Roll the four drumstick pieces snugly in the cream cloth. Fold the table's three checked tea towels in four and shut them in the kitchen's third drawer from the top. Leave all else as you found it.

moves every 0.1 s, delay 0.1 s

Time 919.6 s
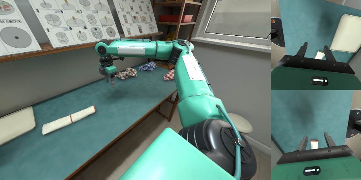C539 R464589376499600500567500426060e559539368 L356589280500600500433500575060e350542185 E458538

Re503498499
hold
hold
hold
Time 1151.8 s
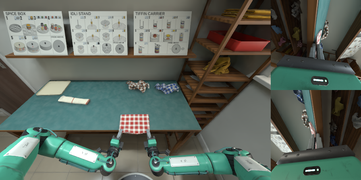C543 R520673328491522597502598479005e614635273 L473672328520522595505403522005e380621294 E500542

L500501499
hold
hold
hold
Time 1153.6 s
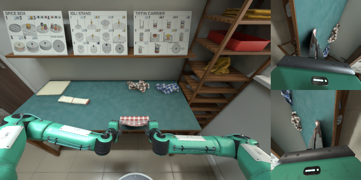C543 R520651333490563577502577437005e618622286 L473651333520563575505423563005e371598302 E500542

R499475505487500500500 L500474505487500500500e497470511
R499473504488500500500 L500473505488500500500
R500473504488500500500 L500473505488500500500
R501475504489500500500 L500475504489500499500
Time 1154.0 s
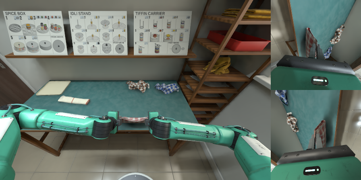C543 R520641335490576564503565424005e616616294 L473640336520575563506435576005e370587306 E500542

R500484503493500500500 L500484502493500499500
L500494500497500500500
R500498499
hold
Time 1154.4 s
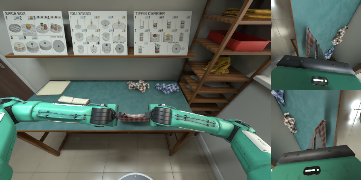C543 R520635337490581557503558418005e615614297 L473635337520581556506442582005e370583307 E500542

hold
R500500499
R500501499
L501500499
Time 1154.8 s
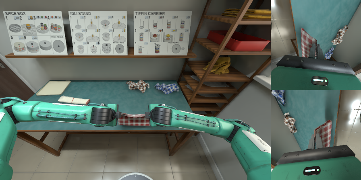C543 R520635337490581557503558418005e615614297 L473635337520581556506442581005e370583307 E500542

R501500499
hold
hold
hold
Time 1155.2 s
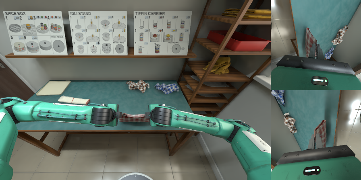C543 R520636337490581557503558418005e615614297 L473635337520581556506442581005e370583307 E500542

hold
hold
hold
hold
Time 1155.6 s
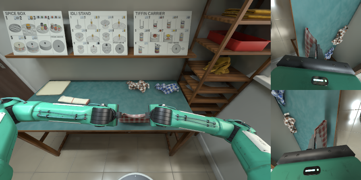C543 R520636337490581557503558418005e615614297 L473635337520581556506442581005e370583307 E500542

hold
hold
hold
hold
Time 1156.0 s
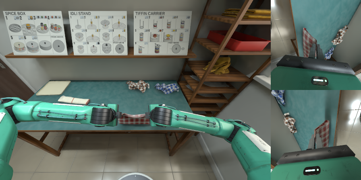C543 R520636337490581557503558418005e615614297 L473635337520581556506442581005e370583307 E500542

hold
hold
hold
hold
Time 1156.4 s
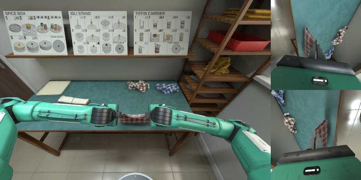C543 R520636337490581557503558418005e615614297 L473635337520581556506442581005e370583307 E500542

hold
hold
hold
hold
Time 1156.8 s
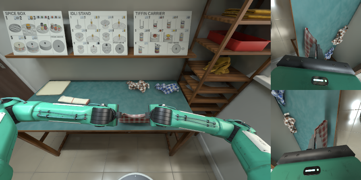C543 R520636337490581557503558418005e615614297 L473635337520581556506442581005e370583307 E500542

hold
hold
hold
hold
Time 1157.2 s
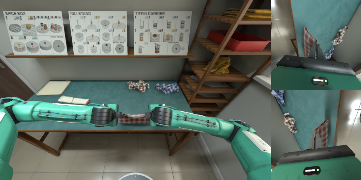C543 R520636337490581557503558418005e615614297 L473635337520581556506442581005e370583307 E500542

hold
hold
hold
hold
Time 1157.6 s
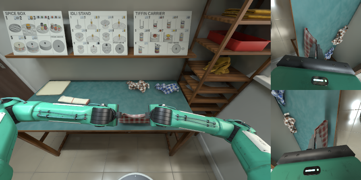C543 R520636337490581557503558418005e615614297 L473635337520581556506442581005e370583307 E500542

hold
hold
hold
hold
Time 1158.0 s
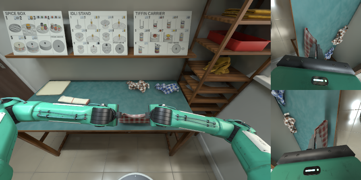C543 R520636337490581557503558418005e615614297 L473635337520581556506442581005e370583307 E500542

hold
hold
hold
hold
hold
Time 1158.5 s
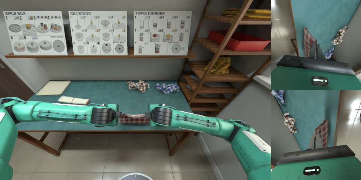C543 R520636337490581557503558418005e615614297 L473635337520581556506442581005e370583307 E500542

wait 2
B500500502
B500502509
B501504518
B502506527
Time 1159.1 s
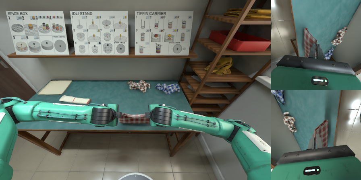C543 R520636337490581557503558418005e615614297 L473635337520581556506442581005e369583307 E500542

B502508535
B502510544
R499499499 B502511552
B503512559
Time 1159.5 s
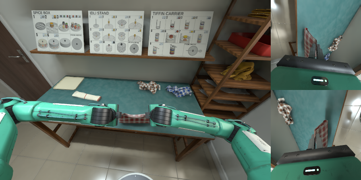C543 R520636337490581557503558418005e615614296 L473635337520581556506442582005e370583307 E500542

B503514565
B503515571
B503516575
B504517579
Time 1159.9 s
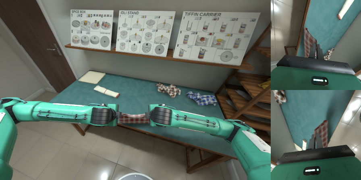C543 R520636337490581557503558418005e615614296 L473635337520581556506442582005e370583307 E500542

B504518582
B503518584
B503518584
B504518584
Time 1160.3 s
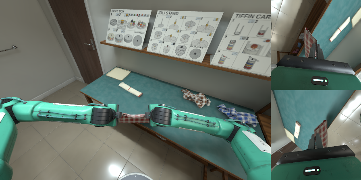C543 R520636337490581557503558418005e615614296 L473635337520581556506442582005e370583306 E500542

B504518583
B503517580
B503516576
R501498498500500500500 B503516573
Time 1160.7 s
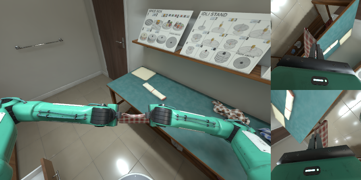C543 R520636337490581557503558418005e615614296 L473635337520581556506442582005e370583306 E500542

B503515568
B503513562
R500500499 B503511555
Re501497502 L501499499 B502510547
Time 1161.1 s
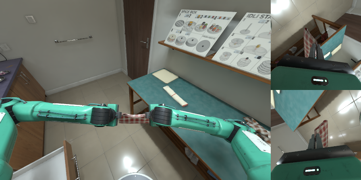C543 R521636337490582557503557418005e616614297 L474635337521581556506442582005e370583307 E500542

B502509539
B502507530
B501504522
B500502513
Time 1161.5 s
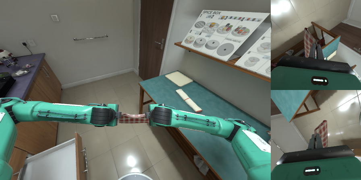C543 R521636337490582557503557418005e616613297 L474635337521581556506442582005e370583307 E500542

B501501506
B502499506
B505498514
B508497524
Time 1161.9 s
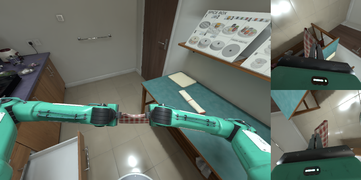C543 R520636337490581557502558418005e615613297 L473635337520581556506442581005e369583307 E500542

B511496533
B514494541
B517493549
B519493557
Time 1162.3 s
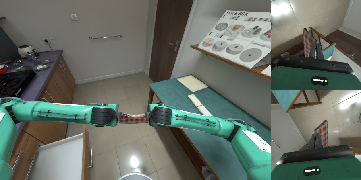C543 R520636337490581557502558418005e615613298 L473635337520581556506442581005e370583307 E500542

B521493563
B523492569
B524491574
B526490578
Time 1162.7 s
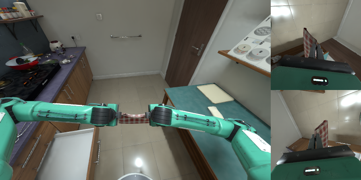C543 R520636337490582557502557418005e617613292 L473635337520581556506442582005e372583309 E500542

B527490581
B528490583
B528491584
B529491585
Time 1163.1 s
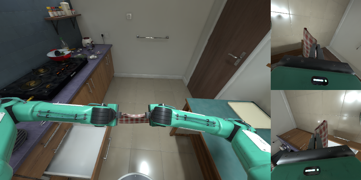C543 R520636337490582557502557418005e615613297 L473635337520581556506442582005e369583307 E500542

B528490584
B527490582
B526491579
B525491575
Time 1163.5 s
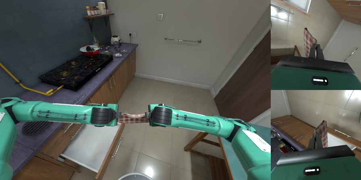C543 R520636337490582557502558418005e615613297 L473635337520581556506442582005e369583307 E500542

B523491570
B521492564
B520493558
B517494551
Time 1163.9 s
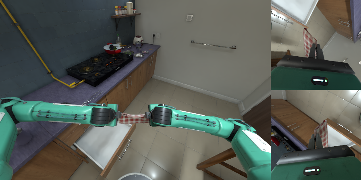C543 R520636337490582557502557418005e615613297 L473635337520581556506442582005e370583307 E500542

B514495543
B511496535
B509496526
B506497517
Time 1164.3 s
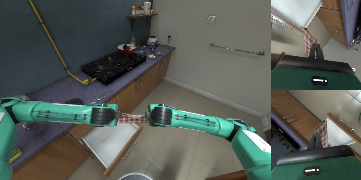C543 R520636337490582557503558418005e616613297 L473635337520581556506442581005e370583306 E500542

R501499499 B503499508
B501498506
B502493512
B505486524
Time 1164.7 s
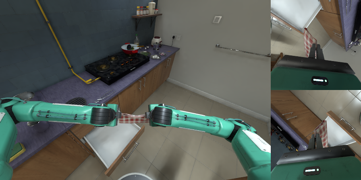C543 R521635337490581557503558418005e616613297 L474635337520581556506442581005e370583307 E500542

B509480535
B512474545
B514469554
B515465562
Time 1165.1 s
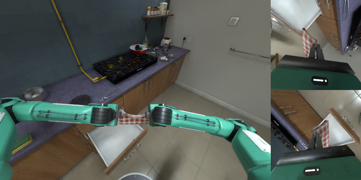C543 R521636337490582557503557418005e616613297 L473635337520581556506442582005e370583307 E500542

B517462568
B519459574
B521456578
B521455581
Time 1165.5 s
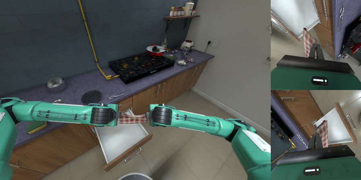C543 R520636337490581557503558418005e616613298 L473635337520581556506442581005e370583307 E500542

B521455582
B521456581
B521457578
B519459574
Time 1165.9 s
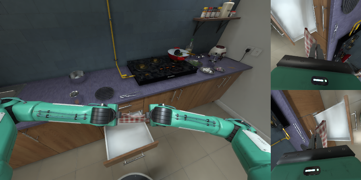C543 R520636337490582557502558418005e615613297 L473635337520581556506442581005e369583307 E500542

B518461569
B516465562
B514470554
B511475545
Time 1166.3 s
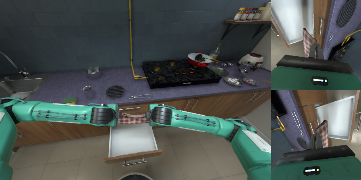C543 R520636337490582557502557418005e615613297 L473635337520581556506442582005e369583307 E500542

B508480535
B505486524
B503493513
hold
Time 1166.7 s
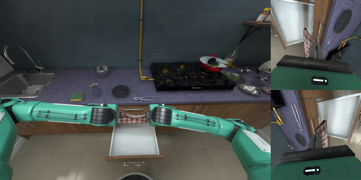C543 R520636337490582557502558418005e615613297 L473635337520581556506442581005e369583307 E500542

hold
hold
hold
hold
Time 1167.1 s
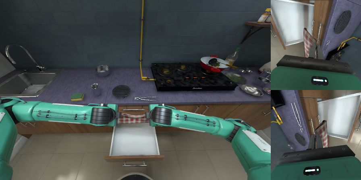C543 R520636337490582557503558418005e616613297 L473635337520581556506442581005e370583307 E500542

hold
R500501499 L500501499
R500505499e500506500 L500505499e500506500
R500509499e500511500 L500509499e500511500
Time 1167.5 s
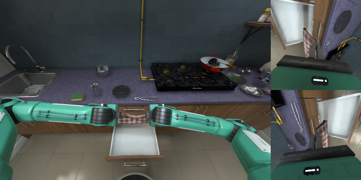C543 R520636337490581557503558418005e615613297 L473635337520581556506442581005e370583307 E500542

R500513499e500515501 L500513499e500515500
R500516499e500517501 L500516499e500517500
R500521499e500520500 L500521499e500521500
R500524499e501522499 L500524499e500523500
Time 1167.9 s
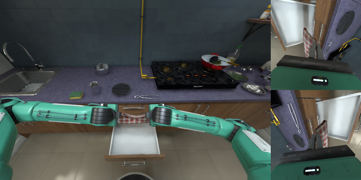C543 R520636337490582557502558418005e615613297 L473635337520581556506442582005e370583307 E500542

R500526499e501524498 L500526499e500525500
R500524499e501523499 L501524499e500524500
R500521499e500521500 L501520499e500522500
R501520499e500521500 L500519499e500520500
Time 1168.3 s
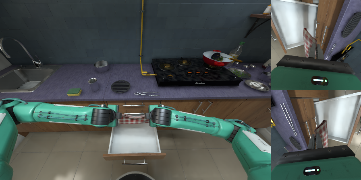C543 R520637337490581557502558418005e616614297 L473637337520581556506442582005e370584307 E500542

R500520498e500522500 L500520499e500521500
R500521499e500521500 L500521499e500522500
R500520499e500520500 L500520499e500521500
R500519499e500520500 L500518499e500520500
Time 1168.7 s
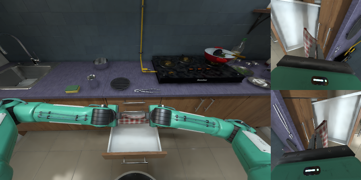C543 R520637337490582557503558418005e616614297 L473637337520581556506442582005e370584307 E500542

R500519499e500520500 L500519499e500520500
R500520499e500520500 L500520499e500520500
R500520499e500520500 L500520499e500520500
R501519499e500520500 L500519499e500520500
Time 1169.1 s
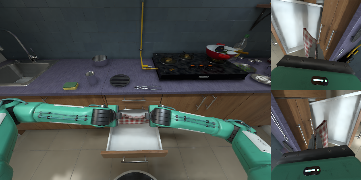C543 R520638337490582557503558418005e616614296 L473637337520581556506442582005e370584307 E500542

R501518499e500520501 L500519499e500520500
R500520499e500521500 L500520499e500522500
R500520499e500521500 L500520500e500521500
R500520499e500521500 L500519500e500520500
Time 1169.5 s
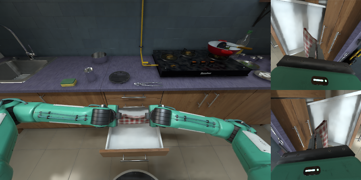C543 R520637337490582557503558418005e616614296 L473637337520581556506442582005e370584307 E500542

R500520499e500521500 L500520499e500521500
R500519499e500520501 L500519499e500521500
R500520499e500521501 L500520499e500521500
R500520499e500521501 L500520499e500521501
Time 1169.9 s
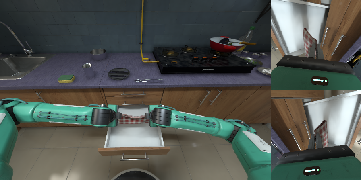C543 R520637337490581557502558418005e616614297 L473636337520581556506442581005e370584307 E500542

R500522499e500522500 L500522499e500523500
R500522500e500522499 L500522499e500523500
R500520500e500521500 L500520499e500521500
R500519499e500520500 L501519499e500520501
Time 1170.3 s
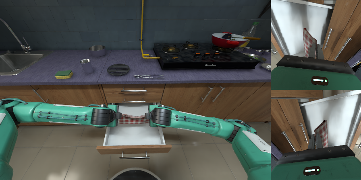C543 R520637337490582557503558418005e616614297 L473637337520581556506442582005e370584307 E500542

R500519499e500520500 L501519500e500520500
R500519499e500520500 L500519500e500520500
R500519499e500520500 L500519499e500520500
R500518499e500520501 L500518499e500520500
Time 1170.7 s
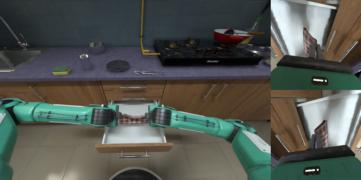C543 R520637337490582557503558418005e616613297 L473637337520581556506442582005e370583307 E500542

R500515499e500519502 L500515499e500518501
R500511500e499515503 L500511499e500514501
R500506500e500509501 L500506499e500509500
hold
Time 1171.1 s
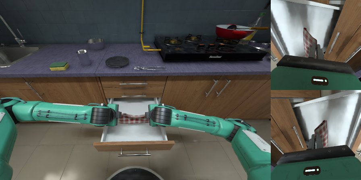C543 R520635337490582557503557418005e615613297 L473635337520581556506442581005e370583307 E500542

hold
hold
hold
hold
R500502514501500500500 L499502514501500500500
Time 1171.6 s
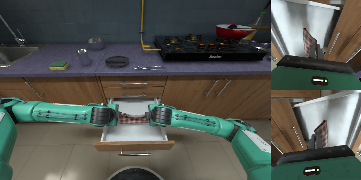C543 R520636337490582557503558418005e615613297 L473635337520581556506442581005e370583307 E500542

R499503529 L498504529
R498504537502499500500 L498505537502499500500
R498503536 L498504536
R498504535502499500500 L498504535502500500500
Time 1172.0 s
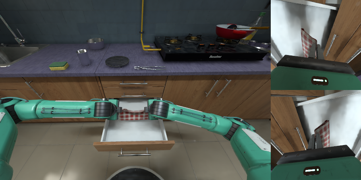C543 R520638351490580558503559419005e614612299 L473637351520580557505441581005e370583307 E500542

R498503535502500500500 L498503535503500500500e505497505
R498503536503500500500 L498504535
R498504534 L498504534502499500500
R499508527 L498507526
